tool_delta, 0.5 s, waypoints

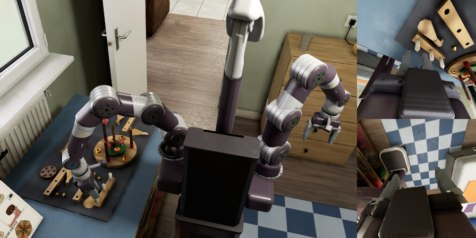R 632 857 916, 0 100 0, 98 0 -21, 94. L -292 1058 759, 25 97 6, -24 1 97, 30. Base. Camera 1166, 3 65 76, 100 -5 0

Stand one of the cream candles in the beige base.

R500500500 L512500544500501500500 B500500500
